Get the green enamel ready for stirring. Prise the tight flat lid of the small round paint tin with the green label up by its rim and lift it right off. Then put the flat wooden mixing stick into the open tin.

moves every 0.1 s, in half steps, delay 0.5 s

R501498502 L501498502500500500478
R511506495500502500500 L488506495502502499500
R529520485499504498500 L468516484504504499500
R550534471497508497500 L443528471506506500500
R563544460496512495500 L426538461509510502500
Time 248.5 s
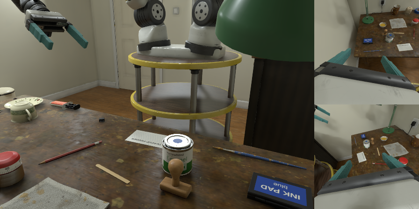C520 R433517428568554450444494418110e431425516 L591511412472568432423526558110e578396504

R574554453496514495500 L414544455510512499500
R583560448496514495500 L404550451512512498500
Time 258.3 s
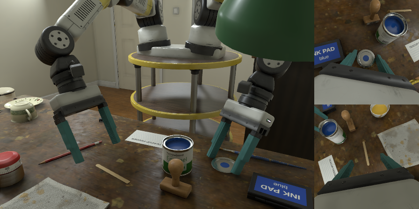C520 R464573369538587470438500422097e466473464 L538583369457587475449500586069e575449432

R501506504499500498460
R499510504499500498460
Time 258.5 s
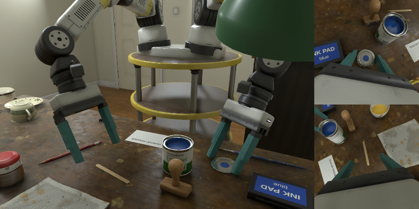C520 R464573369538587470438500422097e466473464 L537583369457587475449500586069e575449432

R499512504 L499496502
R501514504498500499460 L499482502
R501518504498500499469 L501466502
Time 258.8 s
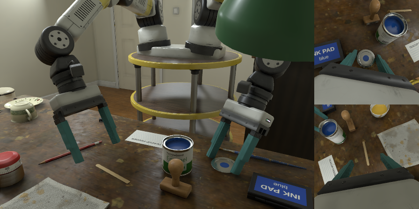C520 R464574369538587470438500422097e466474464 L537583369457587475449500586069e575449432

R499520504 L507444502
R501520502 L516430506
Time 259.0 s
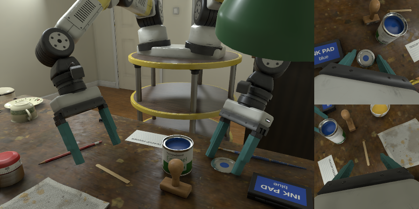C520 R464575369539587470438500422094e466474464 L537584369457587475449500586084e575449432

R499518502 L545422512
R499514504 L570424517
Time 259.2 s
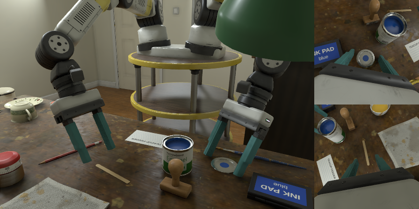C520 R464577369539587469438500422057e465476464 L537582369457587475449500586088e574448432

R501510504 L578434518
R501508502 L572446516
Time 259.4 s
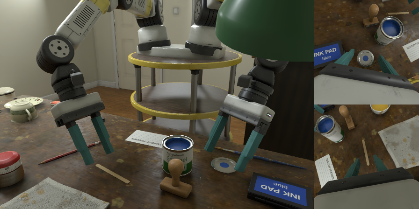C520 R464579370539587469438500422038e465476464 L537579369457587475449500586088e574446433

R499504502 L554460513
L538470509
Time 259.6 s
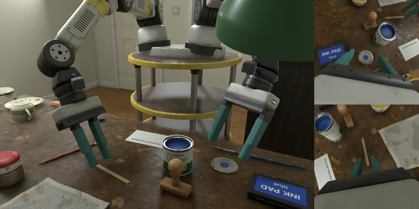C520 R464581369539587469438500422030e465479463 L542569370457587475449500586088e573437438

L521484506
hold
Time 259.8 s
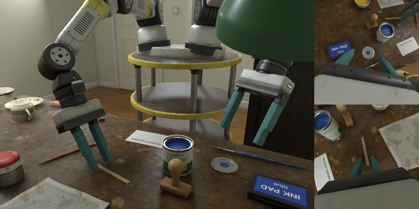C520 R464583370539587469438500422030e465480463 L549563372457587474449500586088e574434441

hold
hold
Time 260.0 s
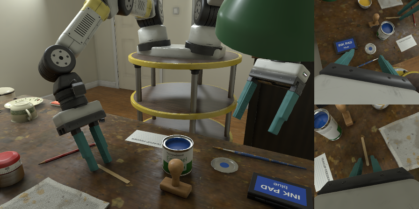C520 R464583369539587469438500422030e465481463 L556557373457587475449500586088e577430445

R499498504500500500470
hold
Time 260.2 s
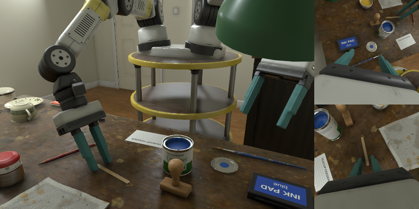C520 R464583369539587469438500422030e464481463 L560555374457587475449500586088e578428447

hold
hold
hold
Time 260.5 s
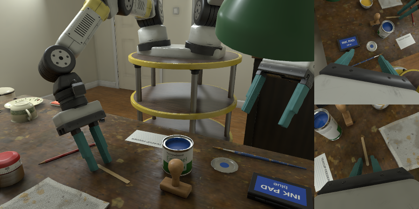C520 R464583369539587469438500422030e464481463 L560555374457587475449500586088e578428447

hold
hold
hold
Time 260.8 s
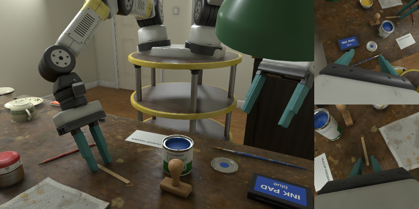C520 R464583370539587469438500422012e464481463 L560555374457587475449500586088e578428447

R498482499493492506500
R496464495488482514500
